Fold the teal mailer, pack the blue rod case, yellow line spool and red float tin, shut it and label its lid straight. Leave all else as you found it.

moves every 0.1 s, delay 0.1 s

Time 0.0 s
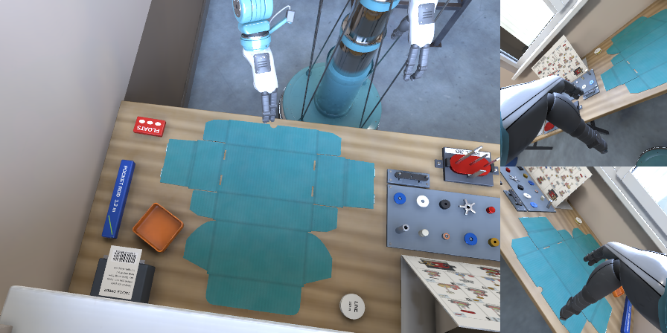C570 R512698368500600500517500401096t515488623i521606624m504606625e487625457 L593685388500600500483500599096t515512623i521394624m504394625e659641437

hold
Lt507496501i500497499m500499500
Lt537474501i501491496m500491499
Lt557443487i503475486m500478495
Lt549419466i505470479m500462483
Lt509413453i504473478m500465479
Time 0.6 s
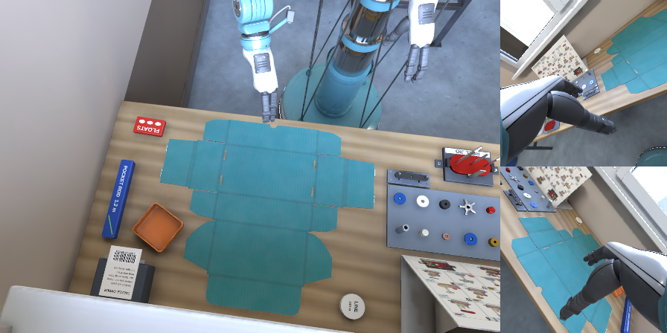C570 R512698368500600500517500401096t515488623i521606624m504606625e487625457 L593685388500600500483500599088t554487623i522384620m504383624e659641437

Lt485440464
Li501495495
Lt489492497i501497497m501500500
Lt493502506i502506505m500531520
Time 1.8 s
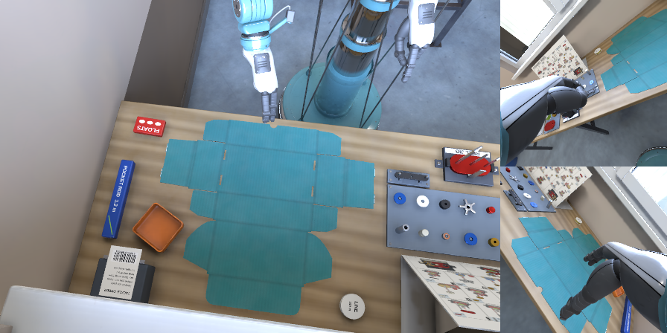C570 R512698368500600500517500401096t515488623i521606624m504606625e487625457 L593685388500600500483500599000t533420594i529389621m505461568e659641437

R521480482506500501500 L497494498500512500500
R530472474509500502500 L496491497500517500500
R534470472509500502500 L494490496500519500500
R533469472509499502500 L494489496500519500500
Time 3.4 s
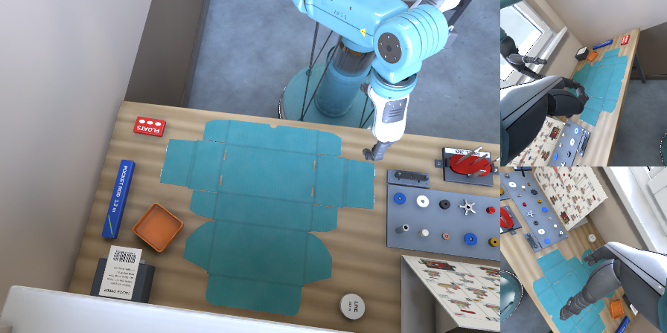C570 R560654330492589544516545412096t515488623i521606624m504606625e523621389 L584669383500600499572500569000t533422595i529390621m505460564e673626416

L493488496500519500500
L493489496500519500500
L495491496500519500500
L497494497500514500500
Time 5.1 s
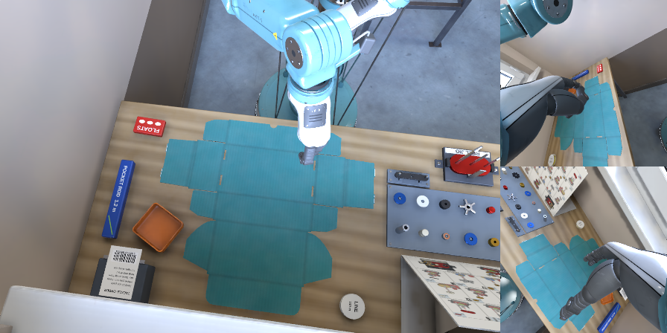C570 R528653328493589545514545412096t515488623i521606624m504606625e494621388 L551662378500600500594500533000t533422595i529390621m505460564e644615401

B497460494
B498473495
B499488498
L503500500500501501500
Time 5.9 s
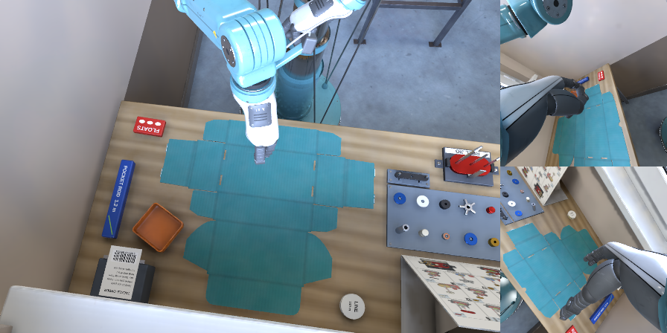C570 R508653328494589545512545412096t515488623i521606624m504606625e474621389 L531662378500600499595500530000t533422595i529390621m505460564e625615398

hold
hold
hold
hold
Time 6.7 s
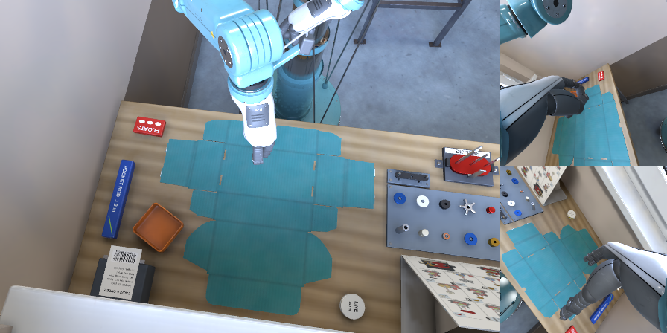C570 R507654328494589545512545412096t515488623i521606624m504606625e474621389 L530662378500600499595500530000t533422595i529390621m505460564e625615398

R500514500e501516499 L500514500e499520502
R500518500e500520499 L500517500e500523502
R500522500e500523500 L500522500e499526502
R500526500e501524500 L500526500e499527503
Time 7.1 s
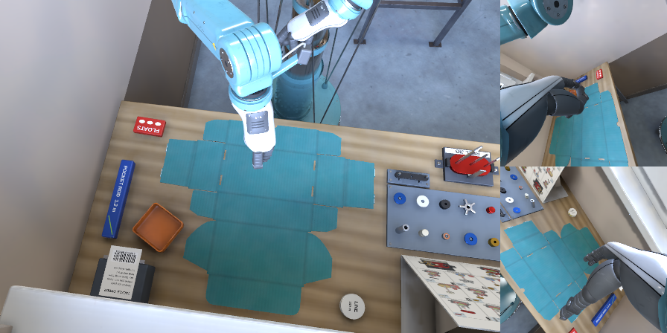C570 R507661328494589545512545412096t515488623i521606624m504606625e474627389 L530669378500600500595500530000t533422595i529390621m505460564e624623399

R500526500e501524500 L500526500e499527503
R500525500e500524500 L500524500e499526502
R500522500e500523499 L500522500e500525500
R500521500e500523499 L500521500e500525500
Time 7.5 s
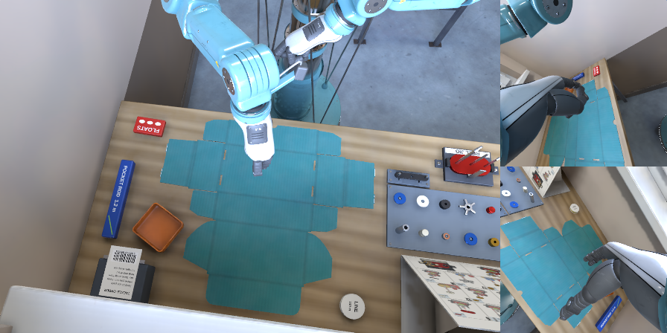C570 R507670328494589545512545412096t515488623i521606624m504606625e474637389 L530679378500600500595500530000t533422595i529390621m505460564e624634400

R500521500e500523499 L500522500e500525500
R500522500e500523499 L500522500e499525500
R500522500e500523499 L500521500e499524500
R500520500e500522498 L500520500e500523499
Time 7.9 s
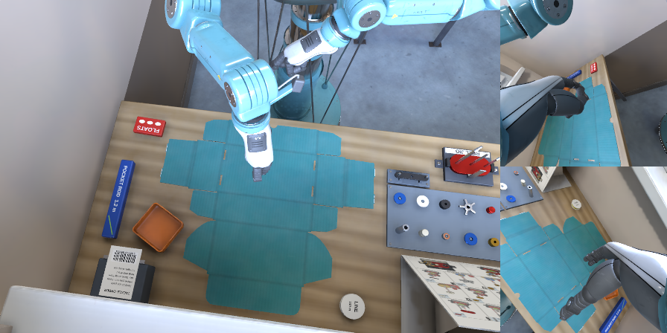C570 R507680328494589545512545412096t515488623i521606624m504606625e474647389 L530689378500600500595500530000t533422595i529390621m505460564e624645400

R500520500e500522498 L500520500e500523499
R500521500e500523498 L500521500e500524499
R500522500e500523498 L500521500e499525499
R500521500e500523498 L500520500e499525499
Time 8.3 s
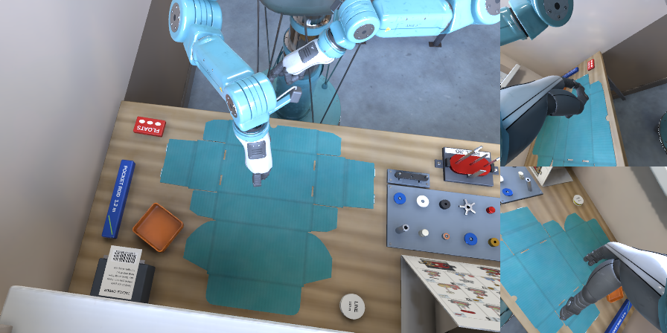C570 R507689328494589545512545412096t515488623i521606624m504606625e474656389 L530698378500600500595500530000t533422595i529390621m505460564e624655400

R500522500e500523498 L500521500e499525499
R500521500e500523498 L500522500e500525499
R500522500e500523498 L500522500e500525499
R500521500e499523498 L500521500e499524498
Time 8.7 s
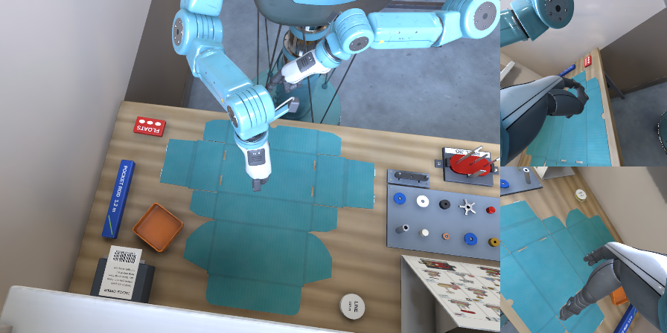C570 R507698328494589545512545412096t515488623i521606624m504606625e474666388 L530707378500600500595500530000t533422595i529390621m505460564e624665400

R500521500501500500500e499523498 L500521500e499525498
R500521500e500524498 L500521500e499525498
R500521500e500524498 L500521500e499525498
R500521500e499524498 L500520500501500500500e499525498
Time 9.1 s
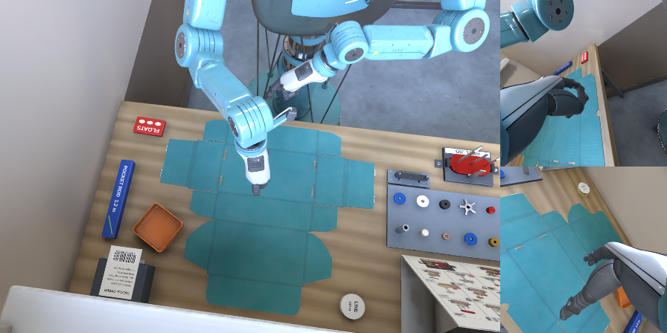C570 R507706328494589545512546412096t515488623i521606624m504606625e474676387 L530714378500600499595500530000t533422595i529390621m505460564e624676399

R500521500e499524498 L500521500e499526499
R500521500e499525498 L500522500e499526499
R500521500e499525498 L500522500e500526499
R500521500e499525498 L500521500e499526499
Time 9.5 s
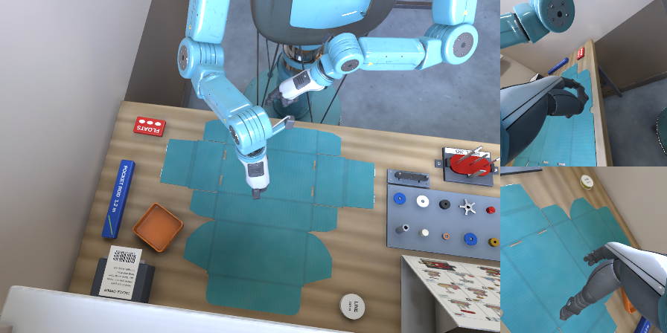C570 R507716328494589545512546412096t515488623i521606624m504606625e473686386 L530725378500600500595500530000t533422595i529390621m505460564e623686399

R500520500e499524498 L500520500e499526499
R500518500e499524497 L500518500e499525498
R500513500e499522496 L499514500499500500500e499524497
R500508500499500500500e499515497 L500509500e499517498
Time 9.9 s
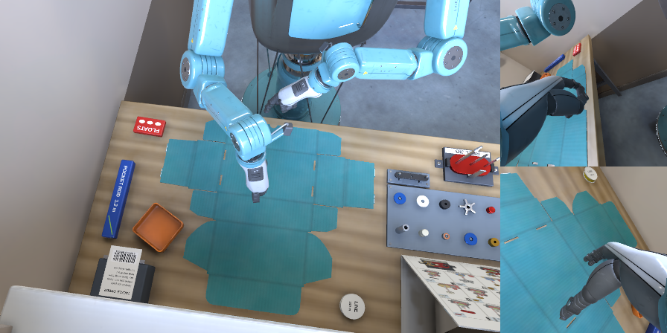C570 R507724328494589545512546412096t515488623i521606624m504606625e473697385 L530732378500600500595500530000t533422595i529390621m505460564e623697398

R500504500e500507499 L500504500e499509500
R500501500
hold
hold
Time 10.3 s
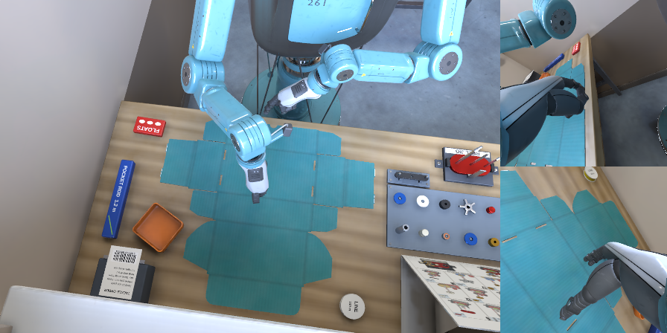C570 R507725328494589545512545411096t515488623i521606624m504606625e473701385 L530734378500600499595500530000t533422595i529390621m505460564e623702398

hold
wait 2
Re489494497
Re479487494
Re475483493
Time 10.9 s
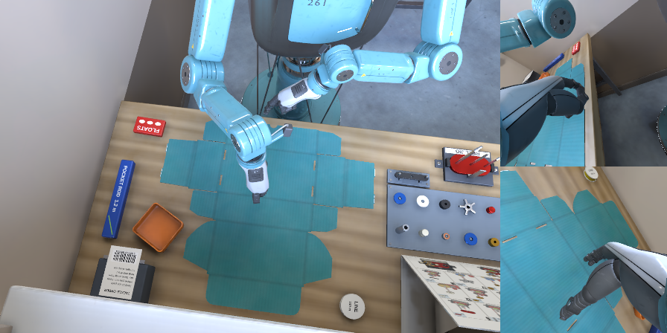C570 R507725328495589545512545411096t515488623i521606624m504606625e471700384 L530734378500600500595500530000t533422595i529390621m505460564e623702398

Re477482493
Re483486495
hold
hold
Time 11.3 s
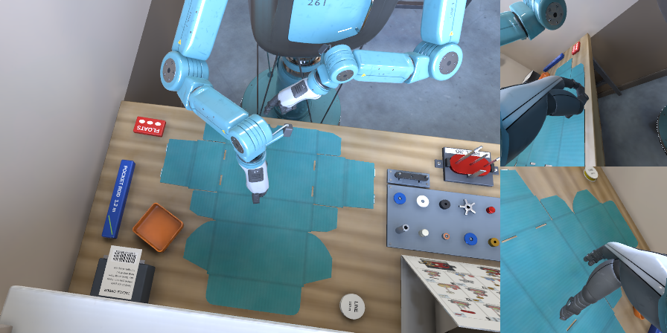C570 R507725328494589545512545411096t515488623i521606624m504606625e462693381 L530734378500600500595500530000t533422595i529390621m505460564e623702398

R499508487 L500513497
R497516474 L499524495500499500500
R496519468501499500500 L499520496
R496519471
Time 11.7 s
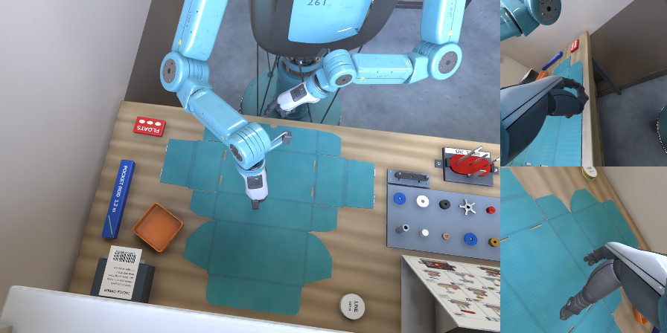C570 R507728323494589545512545412096t515488623i521606624m504606625e464692379 L530739377500600500595500531000t533422595i529390621m505460564e623703399

R498518486 L500503500
R500516500 L500505498
R500513507 L499505493
R500512507m500505501 L498502489
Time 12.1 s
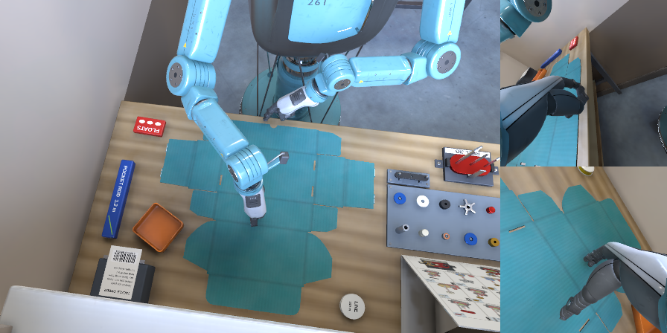C570 R506734315494590544512544411096t515488623i521606624m504603625e468691377 L530742376500600500595500531000t533422595i529390621m505460564e623703400

Rm501505501 L499501489
Rm501506501 L499500493
Rm501507501 L500498495
Rm501507501 L500494496i497498499
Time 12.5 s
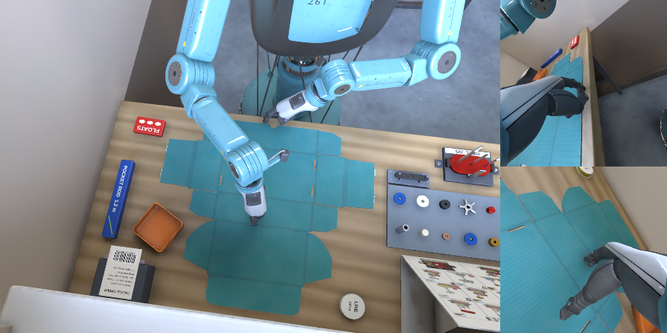C570 R506734316494591541512542410096t515488623i521606624m503603625e467692378 L529742374499600500595501530000t533422595i532392622m505460564e622702399

Rm501508501 L500487496
Rm501509501 L499481495i496498499
Rm502510500 L499476493
L499471491i495498500
